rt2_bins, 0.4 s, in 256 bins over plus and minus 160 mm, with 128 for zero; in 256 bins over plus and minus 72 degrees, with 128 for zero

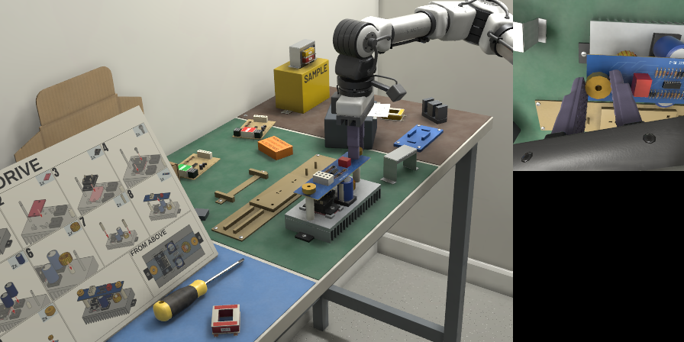R 544 265 103, 0 0 -100, -63 78 0, 25. Base. Camera -439 995 697, 79 -41 -46, -49 -87 -7

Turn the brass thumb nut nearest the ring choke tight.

0 128 128 128 128 128 43 224 128 128 128
